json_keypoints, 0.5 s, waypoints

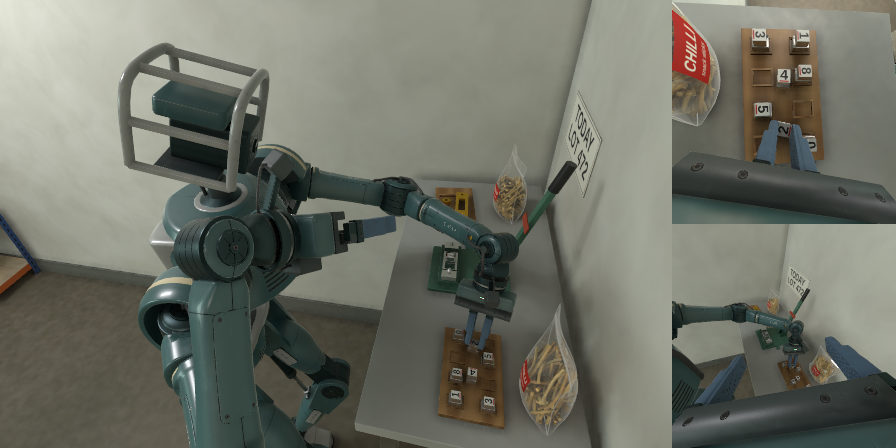R 307 -165 1332, 52 75 -42, 85 -38 36, 110. L 523 -20 922, -15 -39 -91, -94 35 0, 17. Base. Camera 394 -600 1671, -19 78 -60, 98 17 -10
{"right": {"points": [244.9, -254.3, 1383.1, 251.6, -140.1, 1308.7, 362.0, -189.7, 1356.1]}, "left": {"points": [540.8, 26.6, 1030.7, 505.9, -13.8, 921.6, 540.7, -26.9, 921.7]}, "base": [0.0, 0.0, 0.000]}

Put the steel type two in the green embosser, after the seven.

{"right": {"points": [244.9, -254.3, 1383.1, 251.6, -140.0, 1308.7, 362.1, -189.6, 1356.1]}, "left": {"points": [538.8, 32.9, 1078.1, 512.3, -10.7, 969.0, 531.3, -17.7, 969.1]}}
